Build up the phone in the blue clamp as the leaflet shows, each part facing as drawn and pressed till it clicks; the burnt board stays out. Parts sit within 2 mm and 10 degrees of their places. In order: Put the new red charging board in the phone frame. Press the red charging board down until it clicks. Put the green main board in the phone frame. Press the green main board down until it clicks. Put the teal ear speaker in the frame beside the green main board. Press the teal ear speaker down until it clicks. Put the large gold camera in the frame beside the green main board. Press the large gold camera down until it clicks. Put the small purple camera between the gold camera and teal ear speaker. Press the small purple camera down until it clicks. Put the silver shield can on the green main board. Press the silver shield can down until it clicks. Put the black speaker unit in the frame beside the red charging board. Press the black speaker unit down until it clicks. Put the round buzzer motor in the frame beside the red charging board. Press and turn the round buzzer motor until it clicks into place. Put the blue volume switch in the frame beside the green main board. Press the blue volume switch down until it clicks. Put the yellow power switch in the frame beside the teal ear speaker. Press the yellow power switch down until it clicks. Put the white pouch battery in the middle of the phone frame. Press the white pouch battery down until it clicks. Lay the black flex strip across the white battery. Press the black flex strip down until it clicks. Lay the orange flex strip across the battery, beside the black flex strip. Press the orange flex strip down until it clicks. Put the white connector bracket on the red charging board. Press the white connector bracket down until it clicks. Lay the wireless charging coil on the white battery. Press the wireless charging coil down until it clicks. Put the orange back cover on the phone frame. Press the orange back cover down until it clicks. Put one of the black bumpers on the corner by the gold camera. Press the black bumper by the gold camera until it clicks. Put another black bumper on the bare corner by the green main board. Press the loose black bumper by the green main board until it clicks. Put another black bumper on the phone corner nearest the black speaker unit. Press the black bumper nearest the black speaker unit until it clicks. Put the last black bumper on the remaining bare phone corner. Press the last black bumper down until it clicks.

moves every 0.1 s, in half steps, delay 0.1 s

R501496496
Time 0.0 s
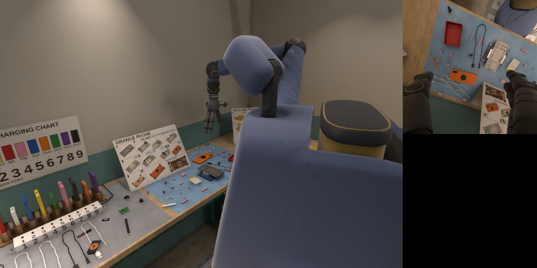C519 R511599578500600499454499411152t500408677i515590678m485590678e615491549

hold
R501496498
R501498498
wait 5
R500494497t500501500i500499500m500499500
R501484496t500509500i500491500m500491500e499488492
R501476496t500512500i500488500m500488500e496474482
R501480496t500511499i500489499m500489499e498480486
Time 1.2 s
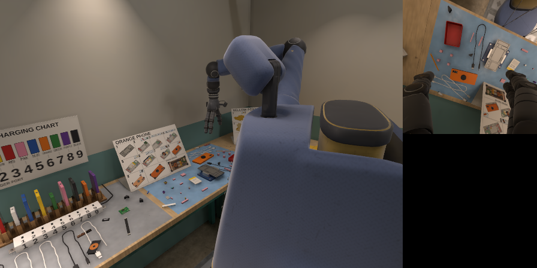C519 R511597578500600499454500411147t500414677i515584679m485584679e614488547

R500490497t500508499i500490499m500490499
Rt500506500i500489500m500489500
Rt500506500i500488500m500488500
Rt500506500i500488500m500488500
Rt500507500i500488500m500488500
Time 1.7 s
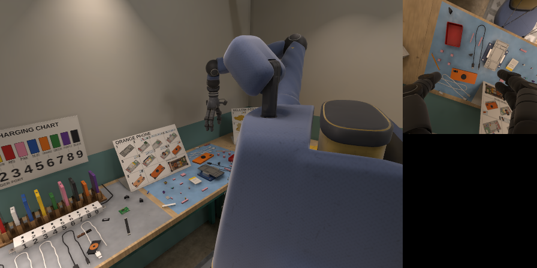C519 R511596578500600499454499411116t500427677i515566678m485566678e614487546

R502494494t500508500i500488500m500488500
R502492494t500509500i500488500m500488500
Rt500509500i500488497m500488497
R501496496t500509500i500488492m500488492
Rt500510500i500487486m500487486
